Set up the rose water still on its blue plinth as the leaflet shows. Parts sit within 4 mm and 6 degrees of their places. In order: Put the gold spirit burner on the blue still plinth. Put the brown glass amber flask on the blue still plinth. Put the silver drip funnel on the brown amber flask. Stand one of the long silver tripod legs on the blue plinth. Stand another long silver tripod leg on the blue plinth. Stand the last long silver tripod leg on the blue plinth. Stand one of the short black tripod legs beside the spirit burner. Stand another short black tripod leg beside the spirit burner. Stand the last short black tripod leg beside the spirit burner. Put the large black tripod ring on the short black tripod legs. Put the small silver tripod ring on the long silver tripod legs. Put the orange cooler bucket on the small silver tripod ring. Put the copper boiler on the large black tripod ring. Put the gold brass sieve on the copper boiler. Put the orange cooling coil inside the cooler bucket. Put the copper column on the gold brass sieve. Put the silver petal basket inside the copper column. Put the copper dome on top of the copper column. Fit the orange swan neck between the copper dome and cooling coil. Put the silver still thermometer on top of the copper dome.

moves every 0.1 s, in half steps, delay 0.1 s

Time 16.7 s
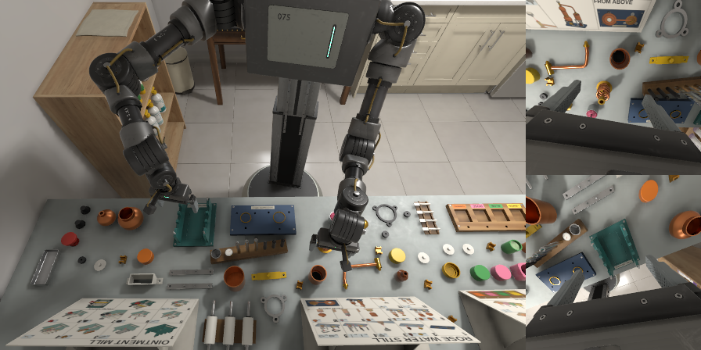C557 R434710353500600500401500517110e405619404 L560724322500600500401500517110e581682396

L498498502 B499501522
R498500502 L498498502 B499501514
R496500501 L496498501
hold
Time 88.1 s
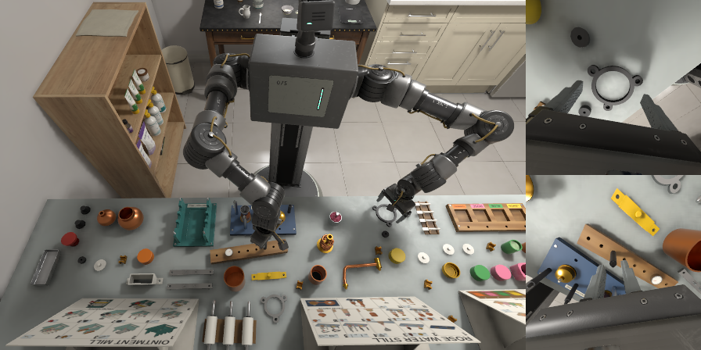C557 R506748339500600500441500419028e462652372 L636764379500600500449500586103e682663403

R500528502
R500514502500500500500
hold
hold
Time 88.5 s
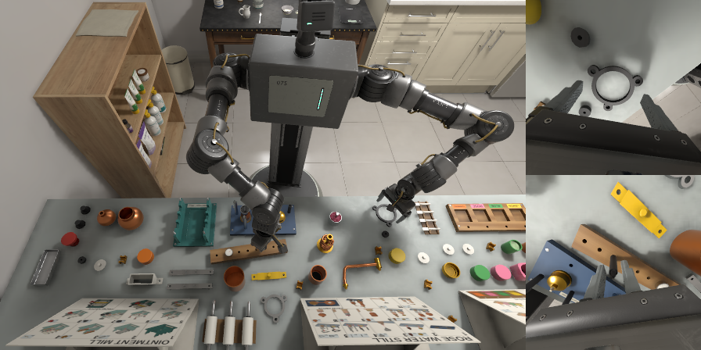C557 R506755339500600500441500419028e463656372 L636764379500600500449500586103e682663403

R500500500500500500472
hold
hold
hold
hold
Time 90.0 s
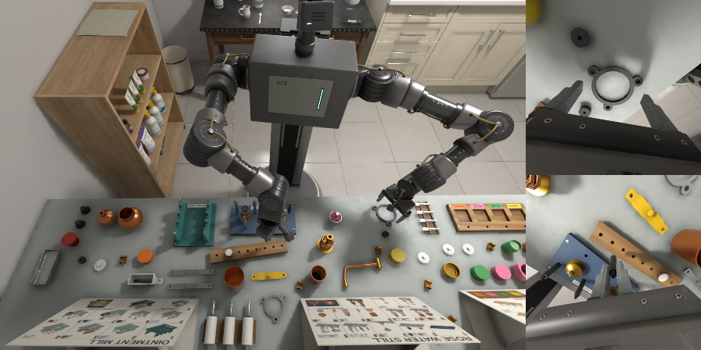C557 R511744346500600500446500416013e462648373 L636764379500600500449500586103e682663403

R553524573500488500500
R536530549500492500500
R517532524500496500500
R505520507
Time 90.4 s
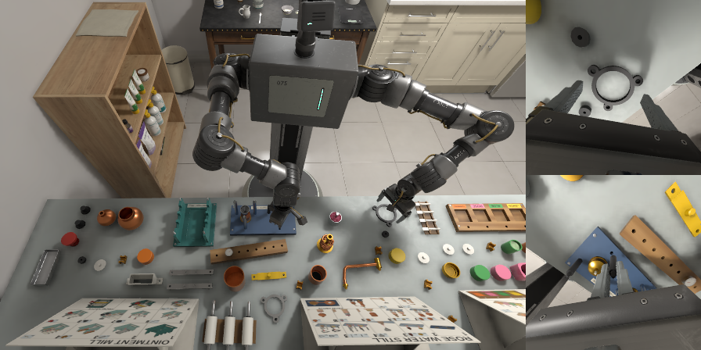C557 R521749359500600500451500413013e468651372 L636764379500600500449500586103e682663403

hold
hold
hold
hold
R498510500 L504512502
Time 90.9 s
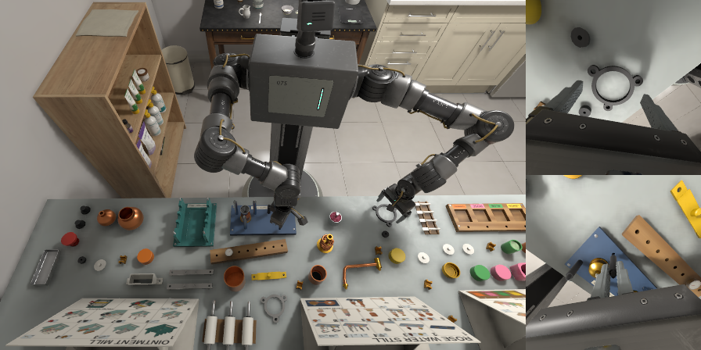C557 R521751359500600500452500412013e469653372 L636764379500600500449500586103e682663403

R496518500 L506524503
R498522500 L506530503
R500518500e504506499 L504528502
R500518500 L502524502
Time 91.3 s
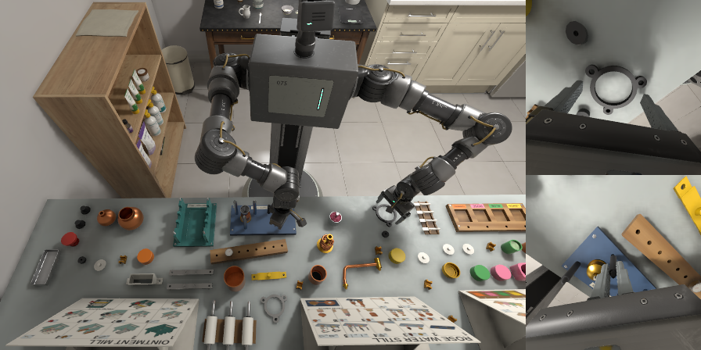C557 R521754359500600500452500412013e469656372 L637769379500600500449500586103e681665403

R500516500 L500518502
hold
R500502500 L498502500
hold
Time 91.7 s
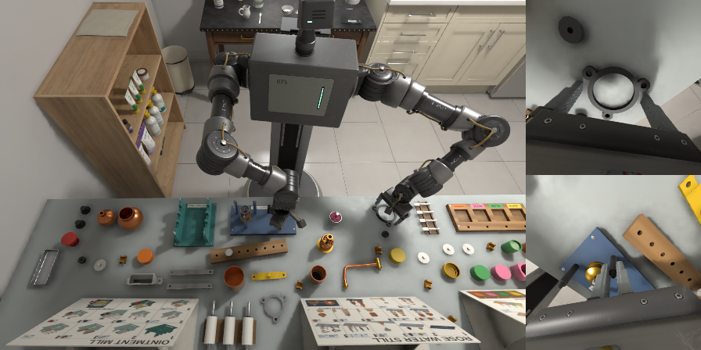C557 R521757359500600500452500412013e470657372 L637772380500600500449500586103e681666402

L500500500500500500460
L500500500500500500460
L500500500500500500460
L500498500500500500460
L500498500500500500490
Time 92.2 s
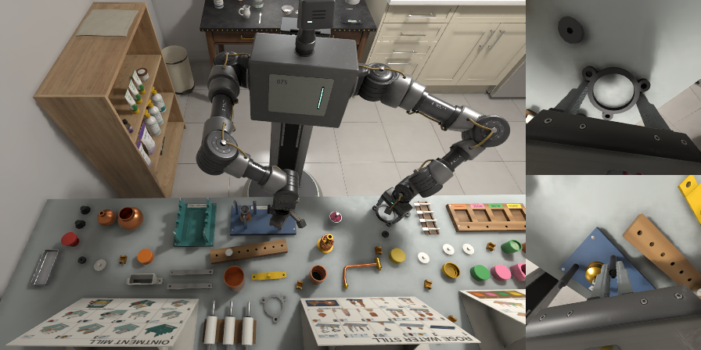C557 R521757359500600500452500412013e470657372 L637772380500600500449500586085e681666402

L500500500500500500490
L500500500500500500490
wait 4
R500502500502500500512
hold
R500502500500500500500
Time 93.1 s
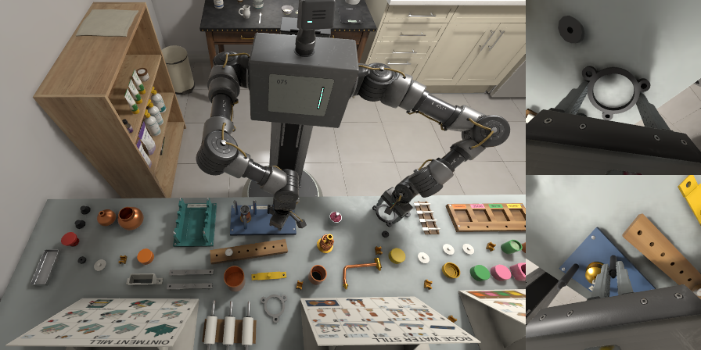C557 R521757359500600500452500412013e470657372 L637772380500600500449500586085e681666402

hold
R500486500 L496488500
R500464502 L494466499
R492438499 L476446499
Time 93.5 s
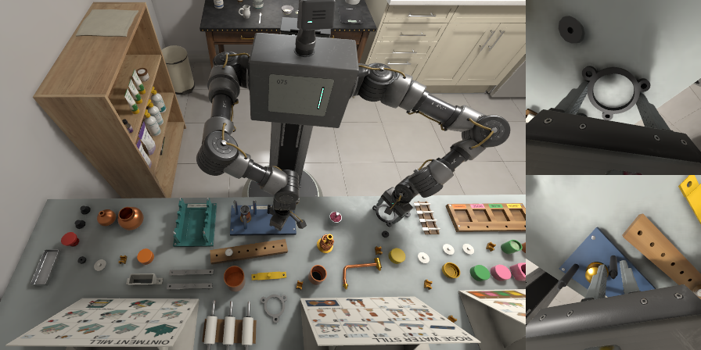C557 R521756359500600500452500412025e470657372 L637771380500600500449500586085e681666402

R478420495 L448434497
R453418490 L422432496
R424434482e432446514 L410438495
R402450478e415452520 L406444494
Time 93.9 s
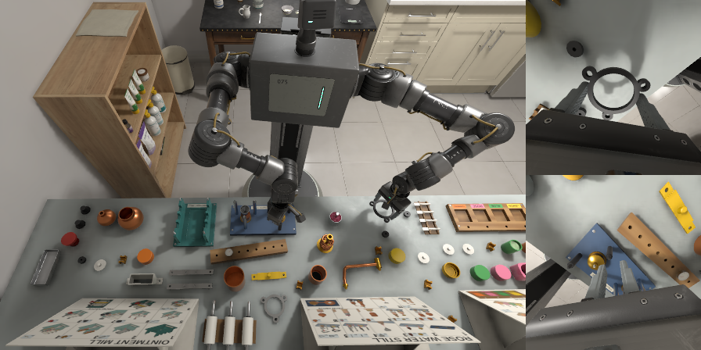C557 R517742358500600500452500412025e463646373 L628759379500600499449500586085e678661397

R396460475e412462523 L402446494e424464418
R394464477e416470528 L402450494e416462417
R394464477e420472530 L402454494e407462424
R398464477e428474531 L398458495e396454428
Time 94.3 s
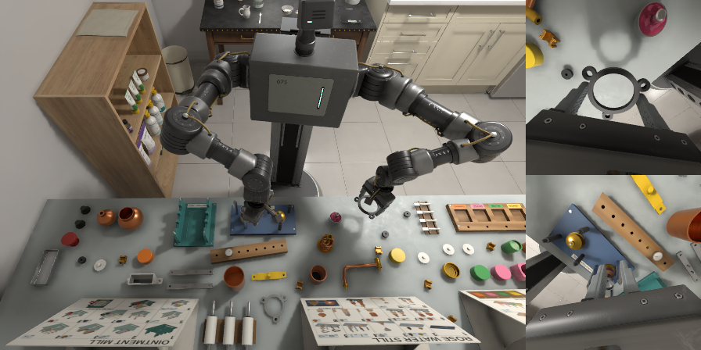C557 R499733354500600500452500412025e446638377 L610749378500600500449500586085e662654380

R408468478e438478530 L396462495e387444435
R426474483e452482526 L394468493e386452445
R447482487 L394474493e391468454
R469488492 L394478495e392478462
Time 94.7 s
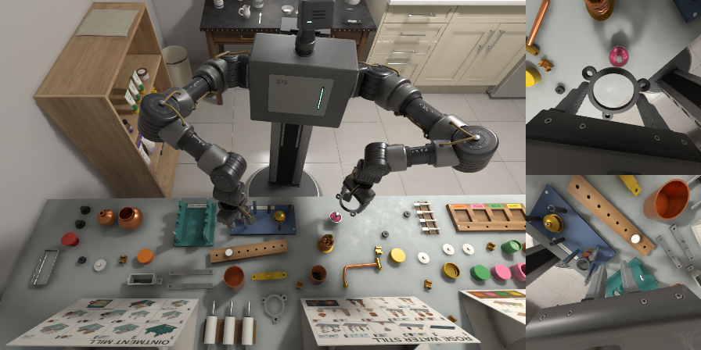C557 R477726349500600500452500412025e432633383 L587740376501600500449501586085e640644367

L394484495e389486470
L390492492e390492476
L390498492e391498482
L392504494500498502500e397504489
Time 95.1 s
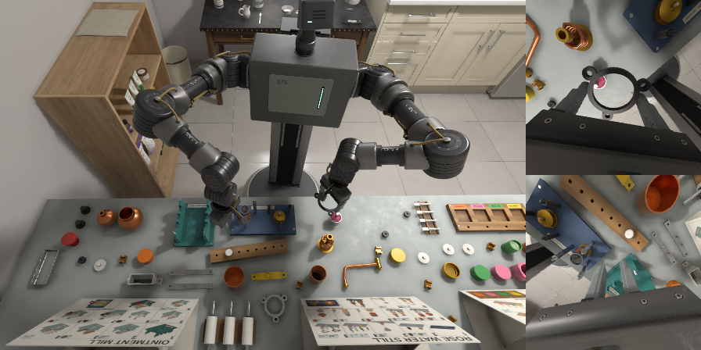C557 R473724348500600500452500412025e430632385 L564736375501600500449500586085e616641360

L392508494
L392514494
L392518492
L400522493
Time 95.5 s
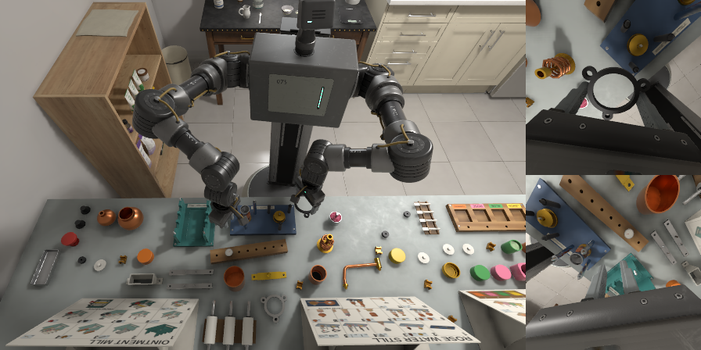C557 R473724348500600500452500412025e430632385 L542738373500600500448500585085e594643358

L412528495
L432530495
L460528497e459518509
L484522498
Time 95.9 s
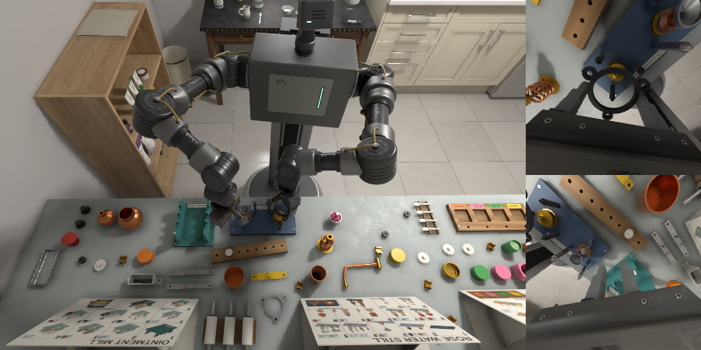C557 R473724348500600500452500412025e430632385 L523744372500600500448500585085e577649360

hold
L500502500
hold
hold
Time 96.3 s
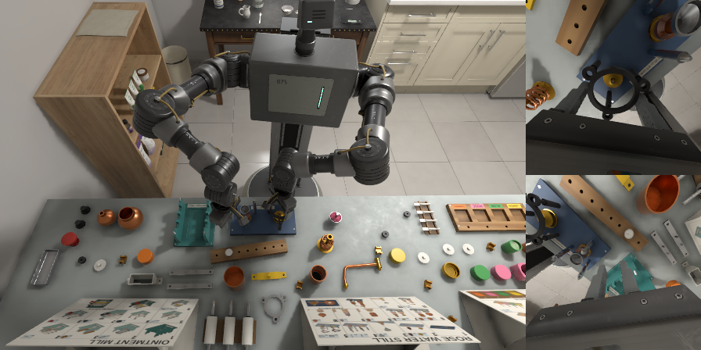C557 R473724348500600500452500412025e430632385 L521746372500600500448500585085e574650361

hold
L502508500500500498500
L502518500
R500500500 L502520500
L500518500
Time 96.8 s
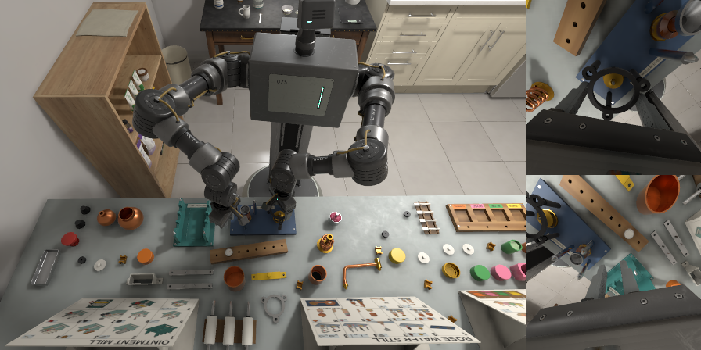C557 R473724348500600500452500412025e430632385 L521749372501600500448500585085e574652361

L500516500
L500516500
hold
hold
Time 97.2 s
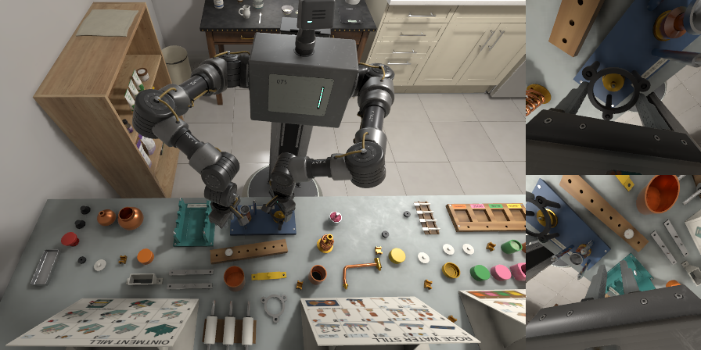C557 R473724348500600500452500412025e430632385 L521752372501600500448500585085e573655361

L500500500
hold
hold
L500500500500500500516
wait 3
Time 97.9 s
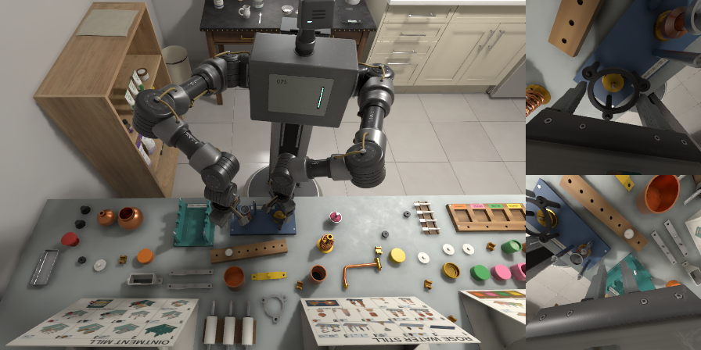C557 R473724348500600500452500412025e430632385 L521752372501600500448500585099e573655361

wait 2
L502490500500502500500
L502470500500504500500
L509456493500512500500
L522452485500526500500
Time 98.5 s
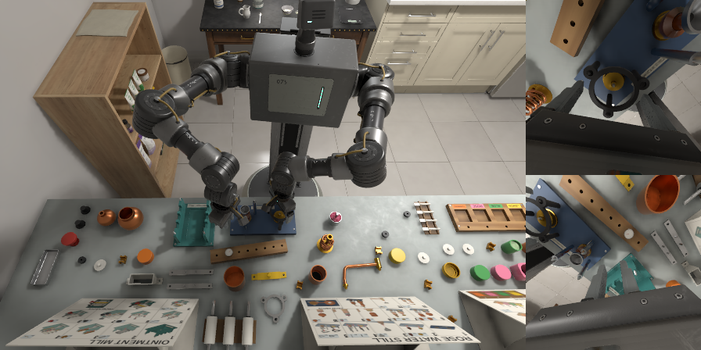C557 R473725348500600500452500412025e430632385 L521751372501600500449500586101e574653361

L531460480500534500500
L533472478500536500500
L535484478500536500497e535470496
L537488474500538500500
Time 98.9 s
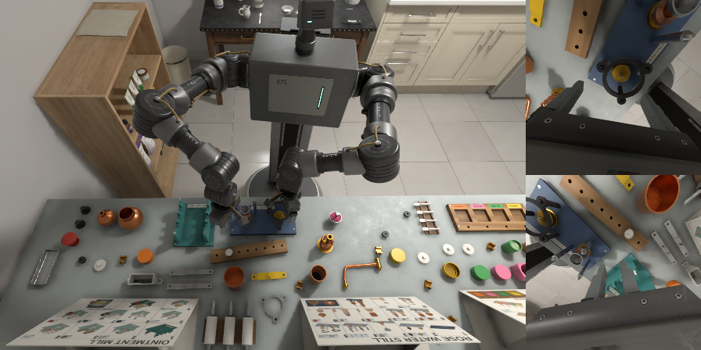C557 R473724348500600500452500412025e430632385 L526742368500600500468500595101e580646360

L542492471500538500500
L544492469500536500500
L546494468500536500500
L546494468500536500500
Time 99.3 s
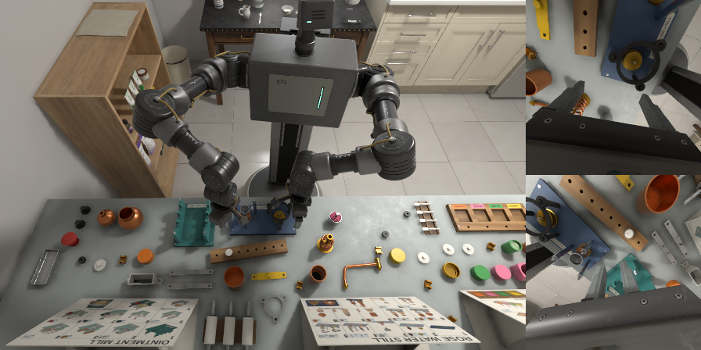C557 R473724348500600500452500412025e430632385 L535740362500600500495500600098e588641359

L546494468500536498500
L546494468500536498497
L546494468500536500500
L548494468500538500500
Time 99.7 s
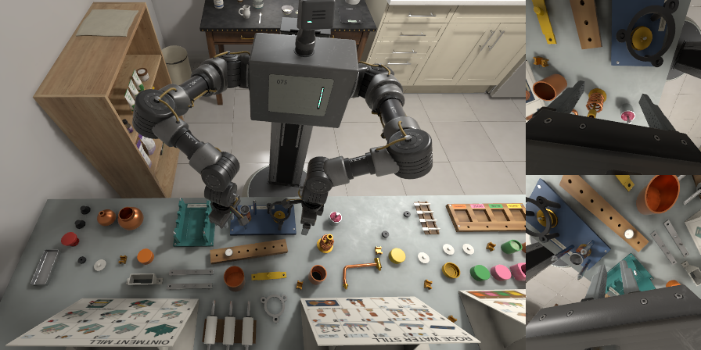C557 R473724348500600500452500412025e430632385 L544739356501600500521500598098e597639359

L546492468500538500500e538480505
L546492468500536500500e533478506
L546494468500536500500
L546494470500536500500
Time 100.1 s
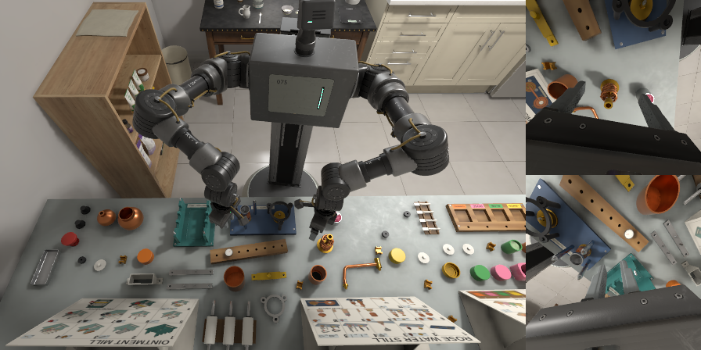C557 R473725348500600500452500412025e430632385 L554737349500600500546500589095e605635360

L542494471500536500497
L538494472500538500500
L533496476500534500500
L527496481500530500500
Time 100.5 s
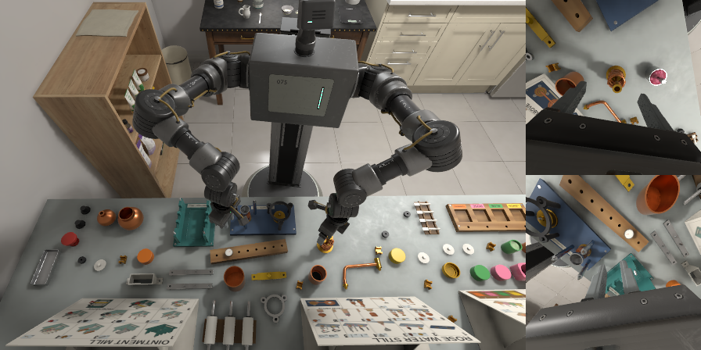C557 R473724348500600500452500412025e430632385 L563736343500600500568500573092e611633361

L524496485500522500500e524508501
L526496483500512500500e528512502
L522498485e520510501
hold
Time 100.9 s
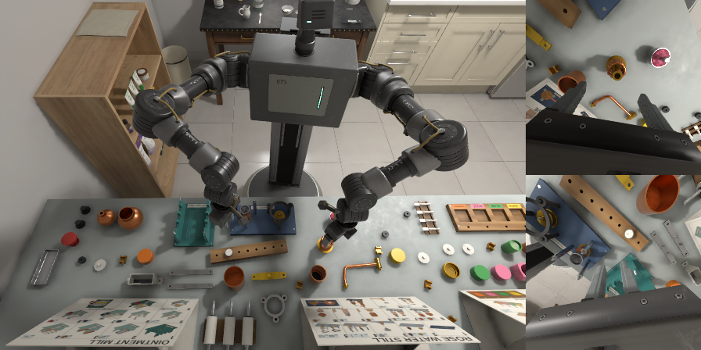C557 R473725348500600500452500412025e430632385 L568735339500600500579500561092e616634361

hold
hold
hold
hold
